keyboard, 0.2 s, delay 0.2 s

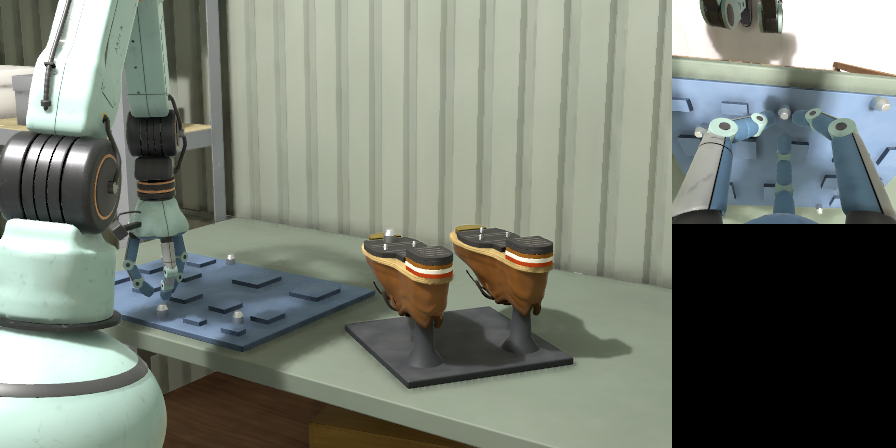R -287 458 1528, 0 100 1, -47 -1 88, 24, tips 0 -20 146, 17 10 146, -17 10 146. Base. Camera 1295, 0 23 97, 100 1 0

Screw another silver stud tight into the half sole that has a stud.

> f11 q4
